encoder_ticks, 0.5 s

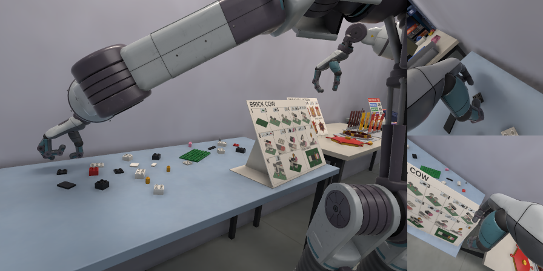R joints 84 56 -69 117 -104 79 -158, 594 -178 381, -17 -13 -98, 78 59 -22, 45, tips 21 26 153, 30 90 155, 5 91 154. L joints -13 57 20 80 23 -82 97, 332 907 47, 1 0 -100, 34 -94 0, 27, tips 24 -26 133, 25 -91 135, 8 -55 93. Torso joints 557. Base. Camera -554 477 394, 97 -8 -24, -6 -99 9
2999,2683,1267,3383,867,2942,253,45,21,26,153,30,90,155,5,91,154,1906,2694,2274,2962,2311,1119,3150,27,24,-26,133,25,-91,135,8,-55,93,557,0,0,2048

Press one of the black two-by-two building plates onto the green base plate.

2997,2682,1266,3381,867,2941,252,45,21,26,153,30,90,155,6,91,154,1919,2666,2240,2925,2284,1160,3164,27,24,-25,133,25,-91,135,9,-55,93,558,0,0,2048
